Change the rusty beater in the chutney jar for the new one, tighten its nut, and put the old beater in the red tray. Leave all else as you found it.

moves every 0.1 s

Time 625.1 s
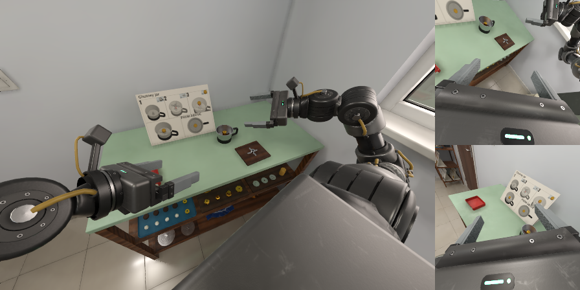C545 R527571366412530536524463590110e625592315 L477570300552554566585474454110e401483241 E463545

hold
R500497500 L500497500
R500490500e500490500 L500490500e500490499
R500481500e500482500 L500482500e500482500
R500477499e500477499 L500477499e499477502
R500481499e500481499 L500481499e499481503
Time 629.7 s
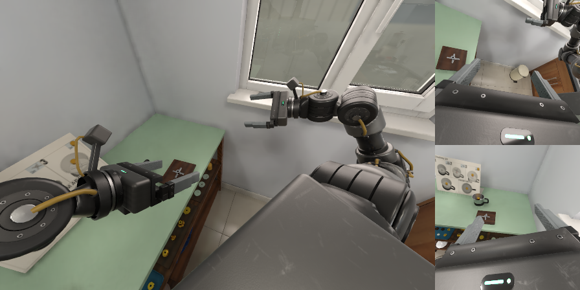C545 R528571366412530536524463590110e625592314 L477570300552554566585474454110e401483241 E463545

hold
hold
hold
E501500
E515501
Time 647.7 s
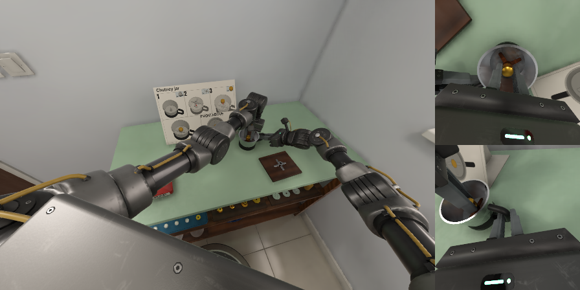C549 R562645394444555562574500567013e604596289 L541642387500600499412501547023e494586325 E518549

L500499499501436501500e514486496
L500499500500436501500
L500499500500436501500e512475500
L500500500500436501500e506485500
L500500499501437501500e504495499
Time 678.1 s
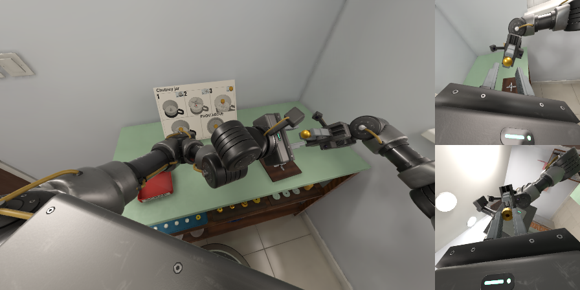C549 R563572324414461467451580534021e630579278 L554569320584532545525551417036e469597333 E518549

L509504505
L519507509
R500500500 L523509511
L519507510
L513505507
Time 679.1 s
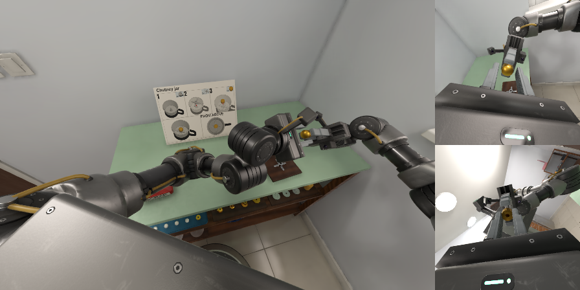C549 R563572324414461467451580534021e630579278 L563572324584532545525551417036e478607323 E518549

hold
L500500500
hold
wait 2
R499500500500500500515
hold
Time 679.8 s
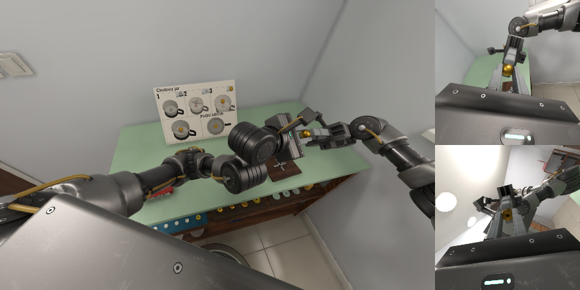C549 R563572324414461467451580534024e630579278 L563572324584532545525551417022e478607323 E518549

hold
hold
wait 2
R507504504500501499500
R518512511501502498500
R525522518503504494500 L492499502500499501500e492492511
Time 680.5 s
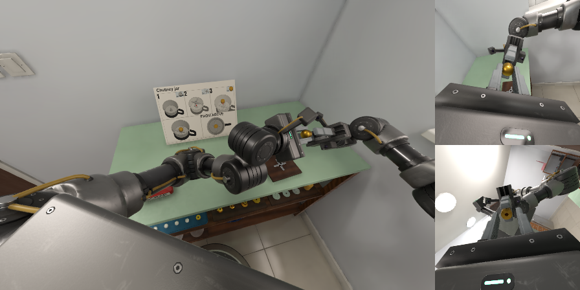C549 R565574326413462468452581535036e631576279 L563572324584532545525551417022e478607323 E518549

R520529522505507489500 L479498505499497502500e476480527
R512533525507510484500 L466500517498494503500e465476533
R504533527508511482500 L460504533497490505500e463483526
R501532526508511482500 L461510545497488507500e466491518
R501532525507511482500 L464512551497486508500e469494514
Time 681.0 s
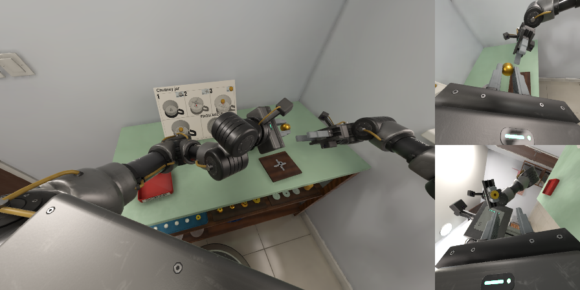C549 R571589337403486478477584549036e630567282 L549574335576539553531550419022e465600334 E518549

R503533524507512482500 L465513552497486508500e470495511
R503532525508512482500 L464512553497485508500
R502531525508511482500 L464512552497486508500
R501532525508511482500 L463512552497485508500
R501531524507511482500 L462513550497486508500
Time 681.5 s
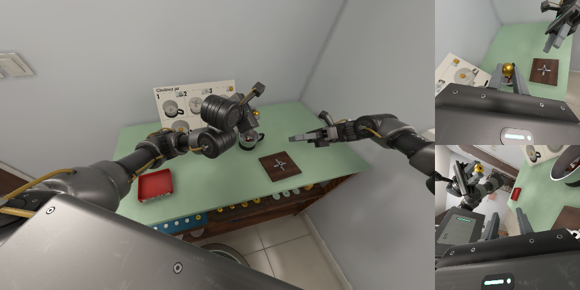C549 R572604349401517497511579560036e629565283 L532580359557550565542550425022e452599337 E518549

R499530524507511482500 L460513549496485507500e476494506
R496526524507511482500 L456514543496485506500
R491522523506511482500 L451513536495485504500
R486518522506511481500 L444514529495485502500
R482514521505511481500 L442514524494485501500e459498500
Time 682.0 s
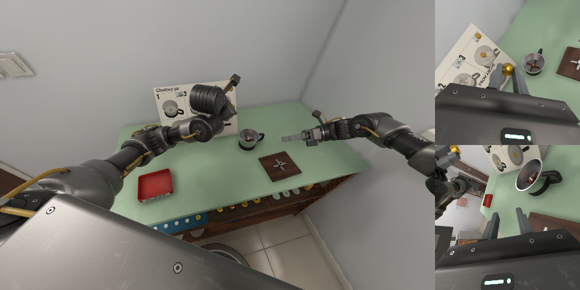C549 R569616360411544516543564563036e629566283 L511586379535560572555549433022e438597339 E518549

R479511521505511481500 L441515522494485501500e459497499
R477509521504511481500 L442514522494485501500e462497497
R476509521504511481500 L441515522494485500500e464499494
R476509520504511481500 L441515522494485500500e467501492
R476510520505511481500 L441515522494485500500e473508489
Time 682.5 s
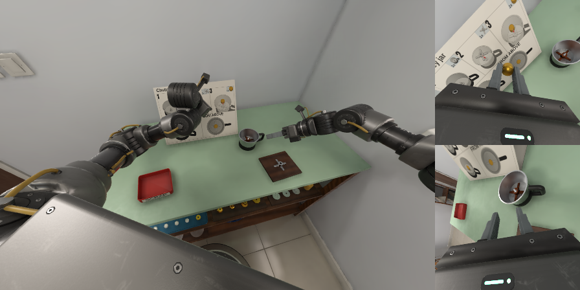C549 R559621370433566534570542557036e625563287 L483593389517567572570543443022e420597337 E518549

R476509520505511481500 L441515522494485501500e477509488
R476510520504511481500 L443514522494485501500e480508489
R477509520504511481500 L446513521495486501500e485509489
R477509520504511481500 L458510515496489501500e490508491
R478509519504511482500 L477506508
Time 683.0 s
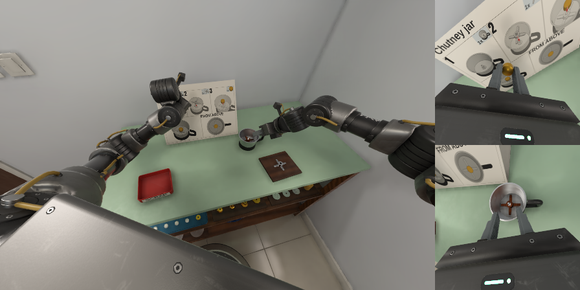C549 R548626380463579548588514545036e611559298 L457600399501574568581539457022e412602331 E518549

R482506516503509485500
R490505509502505491500
R497502503501502496500
hold
hold
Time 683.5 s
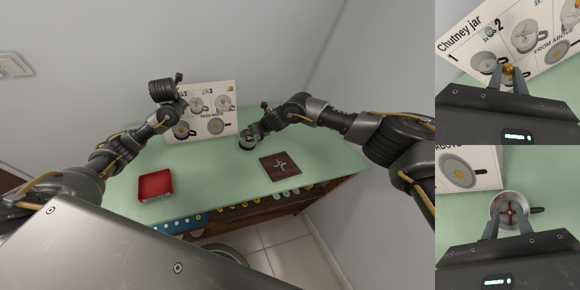C549 R543628384478582553593500538036e600557304 L455601399499574567582539458022e412602331 E518549

hold
hold
R499514502
R499527504500499500500
R499536504500498500500
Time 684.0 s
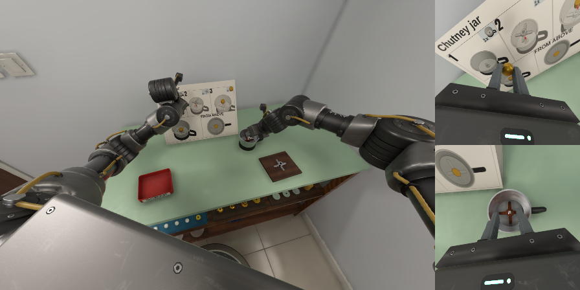C549 R542633385478582553592500538036e599560304 L455600400500574567582539458022e412602331 E518549

R499531505
R499527505500499500500
R498520505500500500464
R498512503
R499506501
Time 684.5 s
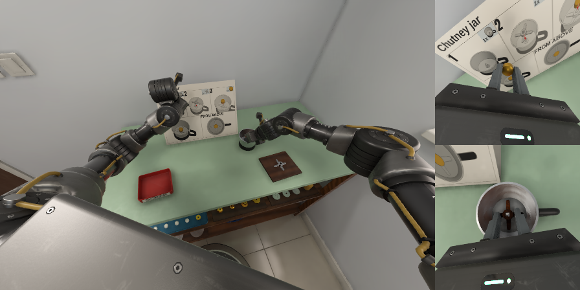C549 R541644387477582552592500540030e594568304 L455601399500574567582539458022e411602331 E518549

hold
hold
hold
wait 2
R500488500
R500473499
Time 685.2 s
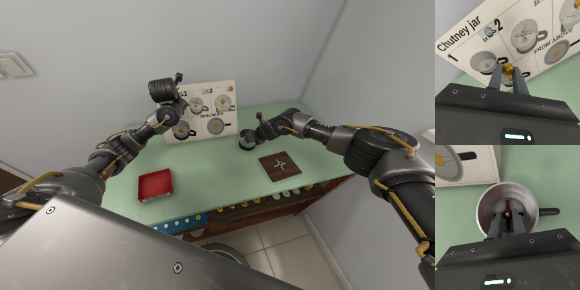C549 R541644387477582553592500540020e594567304 L455601399500574567582539458022e411602331 E518549

R497455498500499500500
R492450492500498500500
R477460481501495501500
R462478470501492501500
R452492463501490501500
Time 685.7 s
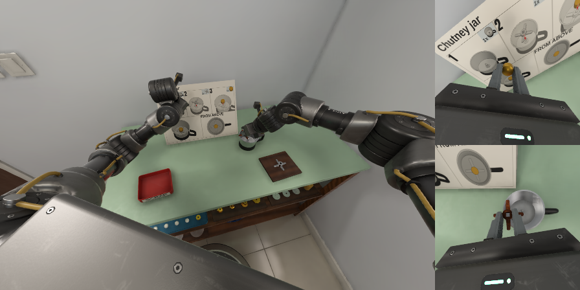C549 R532626379473581552589500546020e598557305 L455600400500574567582539458022e411602331 E518549

R449495463501489501500
R449496462500489502500
R449497461500489502500
R450497461501490502500
R449497461501490502500
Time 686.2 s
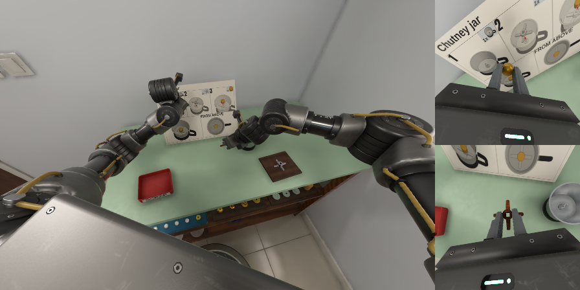C549 R508624361462579548580501561020e592558306 L455601399500574567582539458022e411602331 E518549

R449497462501490501500
R449497462501489501500
R449497462501489502500
R450497462501489502500
R449498462501489502500
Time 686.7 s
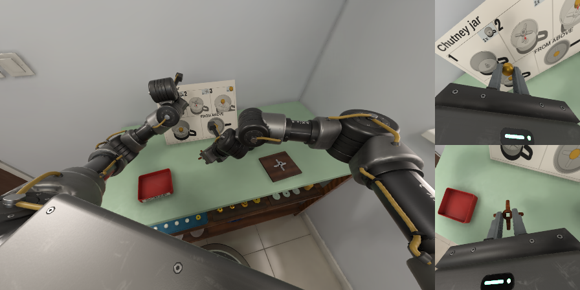C549 R486623345454578542569502572020e580559309 L455601399500574567582539458022e412602331 E518549

R448500463501488502500
R447506467501485502500
R446512472502482503500
R447518478502480503500
R449522482503479504500
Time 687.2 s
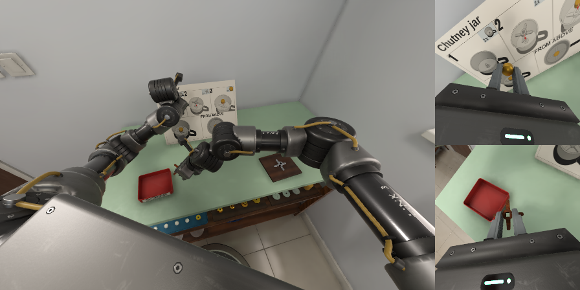C549 R461627330442575531549502587020e564565310 L456601399500574567582539458022e412602331 E518549

R450524484503479504500
R451525485503479504500
R455522487502481503500
R462519489502483502500e469519491
R477512493501489502500e480516493
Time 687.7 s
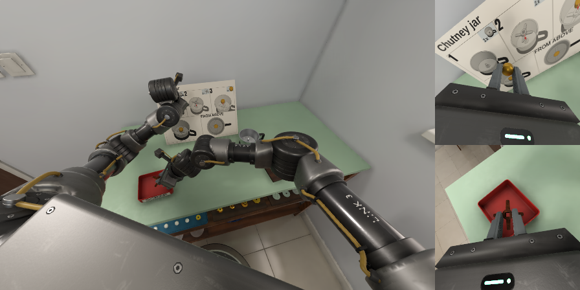C549 R438638323431571511516500599020e548574307 L456600399500574567582539458022e412602331 E518549

Re493510496
R500500500
hold
hold
R501512499
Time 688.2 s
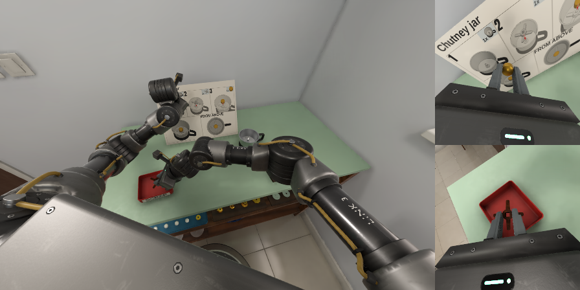C549 R437639323430570510514500599020e546577306 L455601399500574567582539458022e411602331 E518549

R502523499
R503527499
R503521500
R502515499
R501512499501500499515
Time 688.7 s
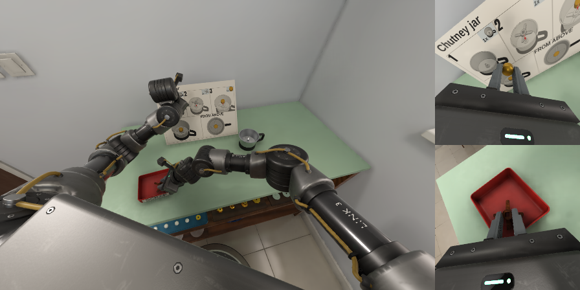C549 R437649322430571510514500599020e546583304 L455601399500574567582539458022e411602331 E518549

hold
R500501500500500500500
hold
hold
hold
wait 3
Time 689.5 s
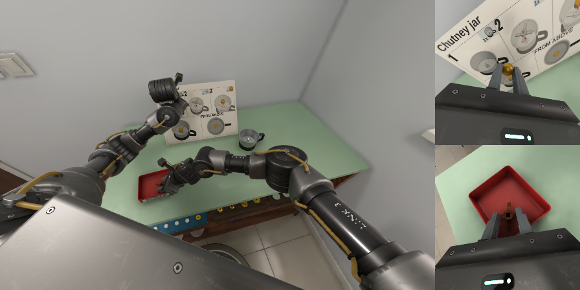C549 R438650322430571510514500599035e545584303 L455601399500574567582539458022e412602331 E518549

R501483500
R505467500500501500500
R522464504499505499500
R543475507498509497500
R558486511498512497500 L501499500500499500500
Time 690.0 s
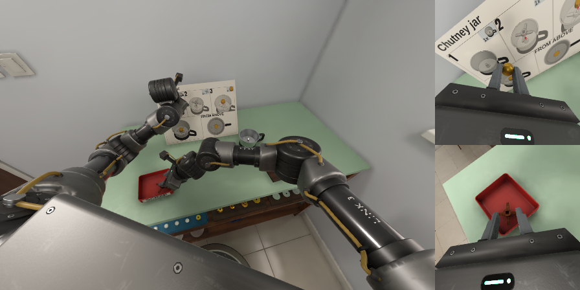C549 R445639324432572513520501598035e554577307 L456601399500574567582539458022e412602331 E518549

R562491511498512497500 L501499500
R563495511497513497500
R563495511497513497500
R562496511497513497500
R563496511497513497500
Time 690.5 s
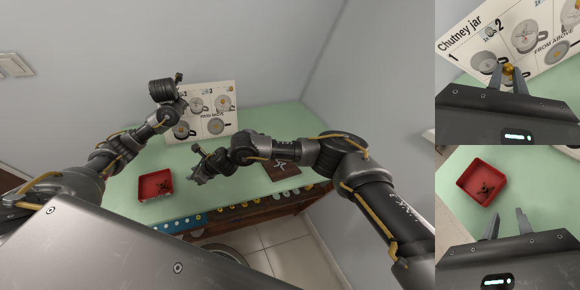C549 R471636328438575523538503593035e578573307 L455601399499574567582539459022e411602331 E518549

R563496511497513497500
R563496511497513497500
R562495511497513497500
R562495512497513496500
R562496511497513496500
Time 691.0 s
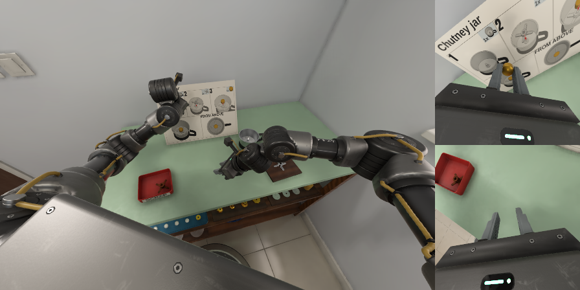C549 R504633334449579532558505581035e600568302 L455601399499574567582539458022e411602331 E518549

R563498511497514496500
R563501511497515497500
R562503511497516496500
R562504511496516496500
R562504511496517496500e526488483
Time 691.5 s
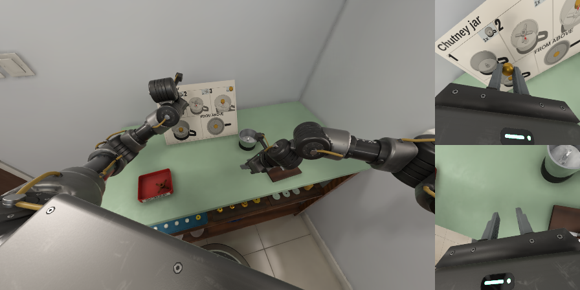C549 R533634340462584539577505564035e617564294 L455601399499574567582539459022e411602331 E518549

R563504511496517496500
R562504511497517496500
R563504511497517496500
R562505510497517496500
R559504510497516496500
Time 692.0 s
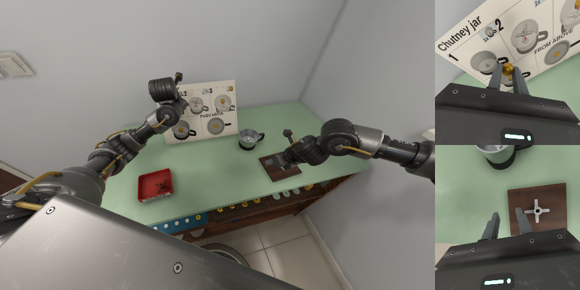C549 R563635345479588542592503540035e629560285 L455600399499574567582539459022e411602331 E518549

R553504509497514496500
R536502507498510497500
R519501504499505498500
hold
hold
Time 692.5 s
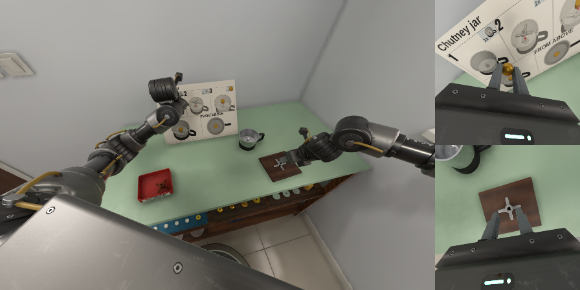C549 R578637348488590542596500527035e632559281 L455600399499574567582539459022e411602331 E518549

hold
hold
hold
R500512502
R500523504
R500529505
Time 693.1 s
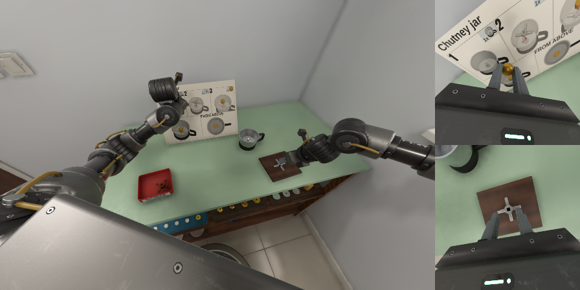C549 R578640349489590542596500527035e632562282 L455600400499574567582539459022e411602331 E518549

R499525506
R499522505e493512504
R499518503500500500465e495508503
R499512502
hold
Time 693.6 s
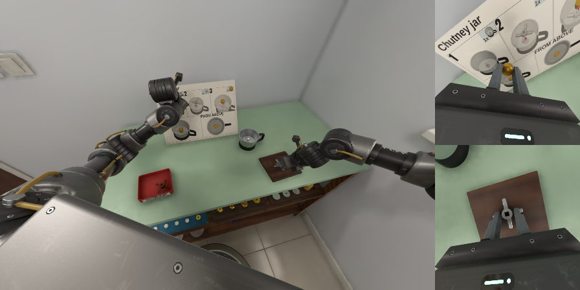C549 R578651351488590542596500527022e629567283 L455600399499574567582539459022e411602331 E518549

hold
R500501500
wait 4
R500484500
R497466503
R485457516
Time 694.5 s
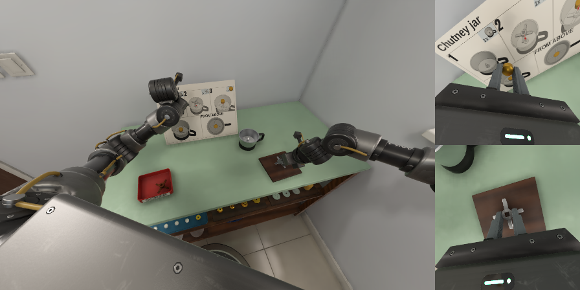C549 R577645351488590542596500527021e629564283 L455600399499574567582539458022e411602331 E518549

R471462527
R460472538499501500500
R456477544 L499501501
R456482545500502500500
R456482544
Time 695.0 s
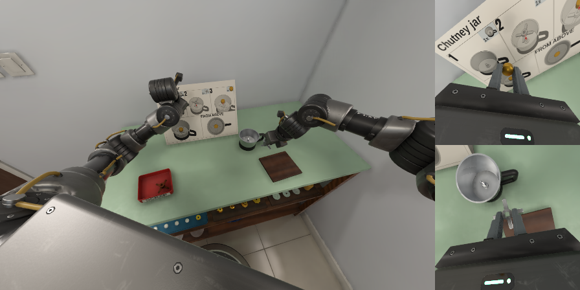C549 R559631370489590541597500525020e611556298 L455601399499574567582539459022e411602331 E518549

R456482544501502500500
R457484542501502500500
R465498534501502499500
R475512525501502499500
R488517513501502500500
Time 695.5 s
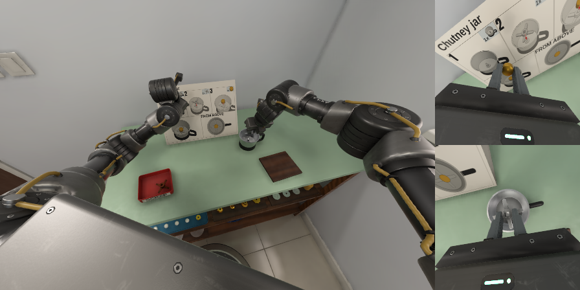C549 R542630386491590542597500522020e585554308 L456601399499574567582539459022e412602331 E518549

R497511505
R502505500
hold
hold
hold
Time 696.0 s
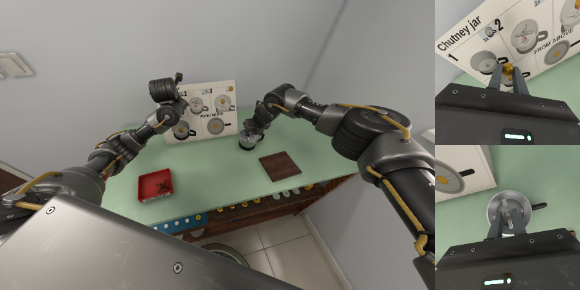C549 R541632387490590542598500522020e583557309 L455600399499574567582539459022e411602331 E518549

hold
R501510499500501500500
R501519499
R500524499
R500520500
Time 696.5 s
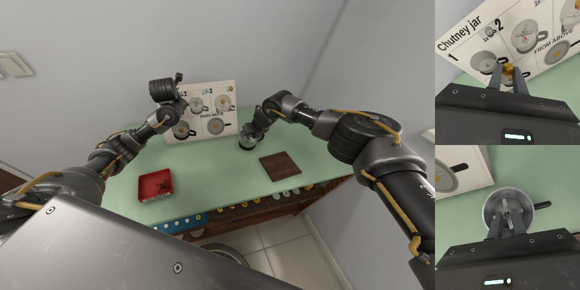C549 R541638387491590542598500521020e582560309 L455600399499574567582539459022e411602331 E518549

R500518500
R501516499
R500514499
R500511500500501500515
R500507500
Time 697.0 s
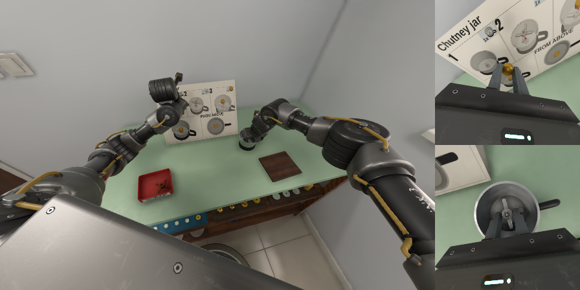C549 R541645387491590542598500520033e580565308 L455600399499574567582539459022e411602331 E518549

R500502500
hold
hold
hold
hold
R500481500500499500500 L520506496496503500500
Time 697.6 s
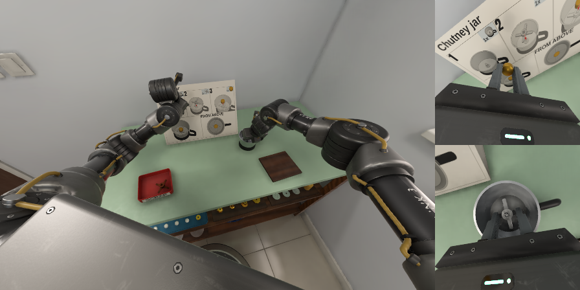C549 R542646387491590542598500520035e580565308 L455600399499574567582539459022e411602331 E518549

R501464500501498500500 L539512493492505501500e533511503
R507453500503495501500 L555516490490507501500e552523498
R517459500505492503500 L557516490489506501500e562530491
R526471502508488506500 L558517490489507500500e566528487
R532485503510485507500 L557517490489507501500e566521486
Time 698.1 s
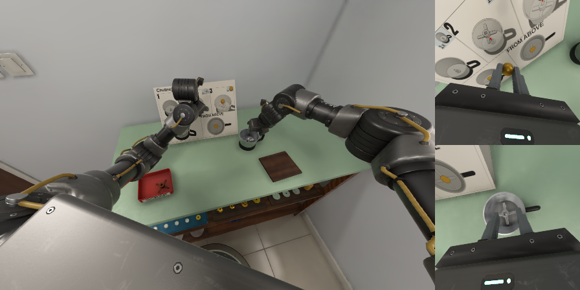C549 R546628387484587547596502529035e593556306 L478607396504584555577532445022e434611329 E518549

R535494503511483508500 L556518490490507501500e561513487
R535497503511483508500 L556517490490507501500e555505490
R532499502512482508500 L556517490489507500500e550497494
R529502502512483508500 L556516490489507500500e547492496
R524505501512483508500 L555516490489506501500e545489496
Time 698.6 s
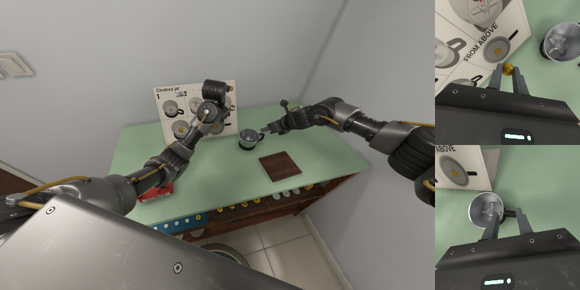C549 R562627389460574554583505555035e614561296 L504616392508592538570522432022e460613325 E518549

R520508501511483508500 L555517489489506501500
R513513500512483508500 L555516490489507500500
R508517500512483508500 L555517490489507500500
R504519499511485507500 L554516491490507500500
R502517500509487506500 L550515491491506501500
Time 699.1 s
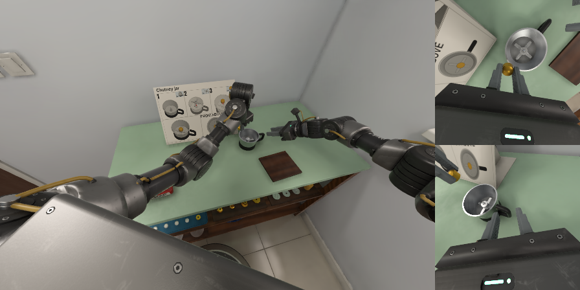C549 R568632389439559552566503575035e618571292 L528623387510597521563510423022e482604323 E518549

R500512499506491504500 L535510493494504500500
R499506499503495502500 L518504496497502500500
hold
hold
hold
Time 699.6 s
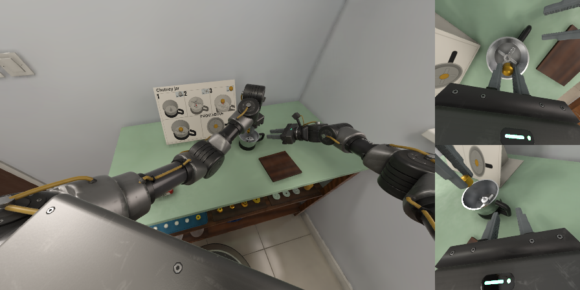C549 R568636389430553549558500582035e615575292 L540627385510599513559505419022e490599321 E518549

hold
hold
R496508503 L501509503496500503500
R490514506 L503517505493500505500
R487518508 L504524505491500507500
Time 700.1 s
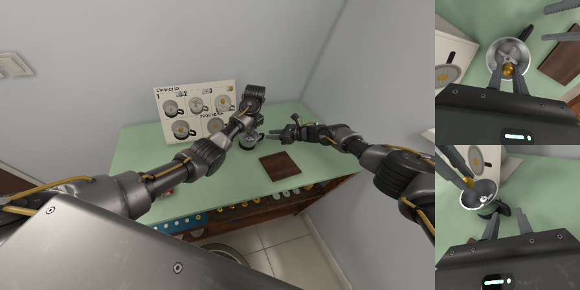C549 R566639390430553549558500582035e612577294 L540630386507599508559503419022e492595323 E518549

R489515509 L503524504492500506500
R489512508 L501518501494500504500
R488509507 L500509499497500502500
R491505505 L499503499
R494503504
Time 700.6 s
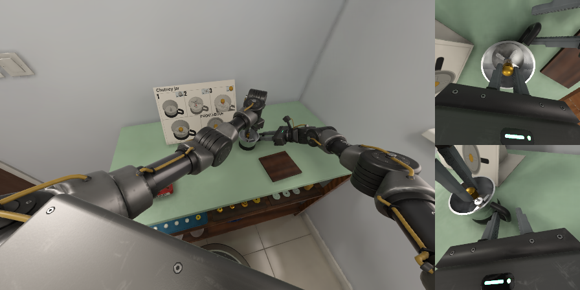C549 R562644393430553549558500582035e603581298 L541637387500600500559500419022e496586324 E518549

hold
hold
hold
R500500499501500500465
hold
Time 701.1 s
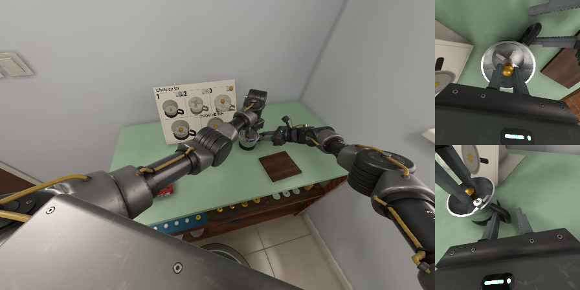C549 R561645394430552549558500582035e601581298 L541637387500600500559500419022e496586324 E518549

hold
R500500500
hold
hold
hold
